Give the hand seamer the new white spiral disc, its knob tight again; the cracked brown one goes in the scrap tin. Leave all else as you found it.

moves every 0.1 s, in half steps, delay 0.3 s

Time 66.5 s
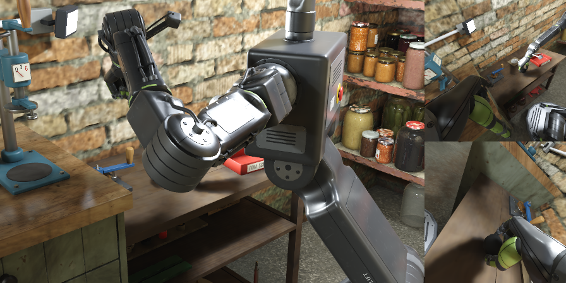C522 R486680626500600500412500453029t515516624i515577625m507545563r490542556l478541551e568601671 L463589514529594518553500415072t515512623i515394624m506456574r490460566l479461560e489576422

hold
R499498499
hold
hold
R500498500
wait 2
R500502500
R500504500
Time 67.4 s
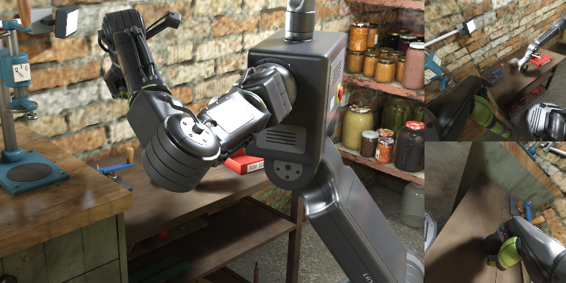C522 R486680626500600501412501453029t515516624i515577625m507545563r490542556l478541551e567602671 L463589514529594518553500415072t515512623i515394624m506456574r490460566l479461560e489576422

R500508500e496498501
R501508499
R500506500
R500508500
R500508500
R501498501
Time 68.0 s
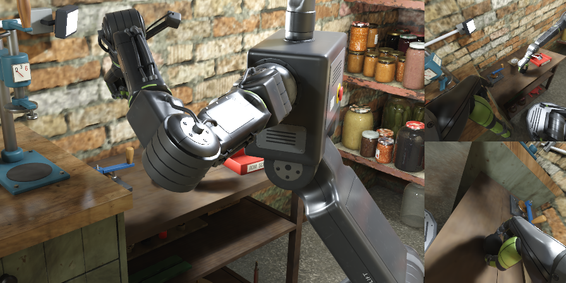C522 R486682626500600500412501453029t515516624i515577625m507545563r490542556l478541551e566602671 L463589514529594518553500415072t515512623i515394624m506456574r490460566l479461560e489576422

hold
hold
R501498499
R501498499
hold
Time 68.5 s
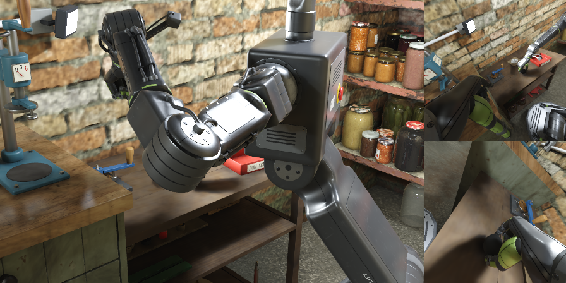C522 R486683626500600501412501453030t515516624i515576625m507545563r490542556l478541551e566602671 L463589514529594518553500415072t515512623i515394624m506456574r490460566l479461560e489576422

Rt501518497i502482497 L501500501t500497501i500503501
Rt500508499i501493499 L495508517499500501500t500488501i500511501
Rt500499500i500501500 L488522538497498503500i500511501
Rt500497500i500503500 L479536560496496507500t500487500i500513500
R500496500t500495500i500504500 L475546575495496509500t500489500i500513500
